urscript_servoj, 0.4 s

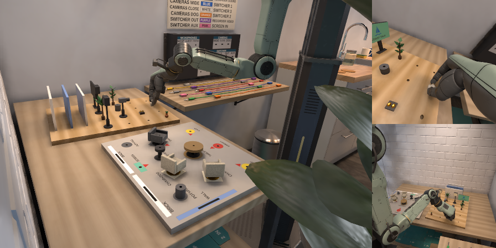R joints -31 -4 108 -35 -81 81, 524 141 48, 21 16 -97, 69 -72 3, 4, tips 20 39 149, 22 71 151, 8 52 89, -13 48 80. Torso joints 763. Base. Camera 60 1111 397, 27 -88 -40, -95 -32 5
servoj([-0.5426, -0.0728, 1.8780, -0.6061, -1.4168, 1.4083])
rq_move(247)
set_thumb([0.020, 0.039, 0.149])
set_index([0.022, 0.071, 0.151])
set_middle([0.008, 0.052, 0.089])
set_ring([-0.013, 0.048, 0.080])
set_torso([0.763])
set_base([0.000, 0.000, 0.0000])

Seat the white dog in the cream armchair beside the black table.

servoj([-0.5428, -0.0728, 1.8803, -0.6057, -1.4190, 1.4069])
rq_move(255)
set_thumb([0.021, 0.055, 0.144])
set_index([0.023, 0.055, 0.145])
set_middle([0.008, 0.052, 0.085])
set_ring([-0.013, 0.048, 0.076])
